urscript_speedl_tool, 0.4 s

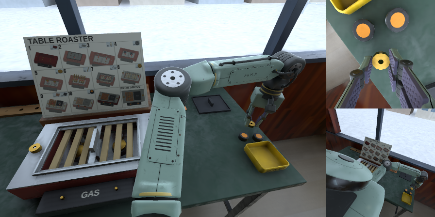R 373 433 420, 0 100 -1, -94 0 35, 27. Base. Camera 477, 0 65 76, 100 0 0

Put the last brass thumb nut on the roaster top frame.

speedl(in_tool([0.093, 0.141, -0.093, 0.01, -0.01, -0.67]), a=5)
rq_move(220)
set_base([0.000, 0.000, 0.000])
